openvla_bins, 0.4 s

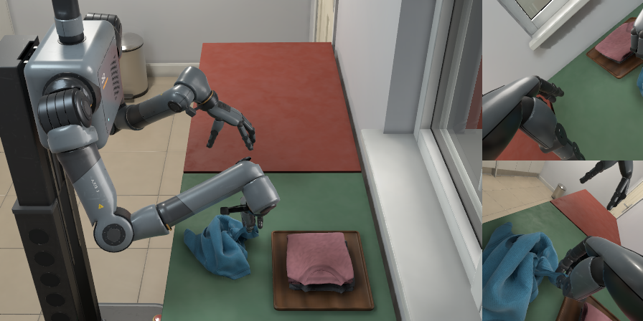R 22 181 1694, 1 81 59, -10 -58 81, 0, tips 18 46 120, 25 60 124, 6 60 123, -13 56 121. L -32 -48 1847, 1 81 58, -100 0 3, 96, tips 17 13 122, 29 -106 123, 6 -107 125, -18 -107 121. Base. Camera 1224, -1 -81 -58

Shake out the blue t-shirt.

123 104 117 140 135 133 0 128 128 128 128 128 128 128 128 128 128 128 128 128 128 128 128 128 128 255 128 128 128 128 128 128 128 128 128 128 128 128 128 128 128
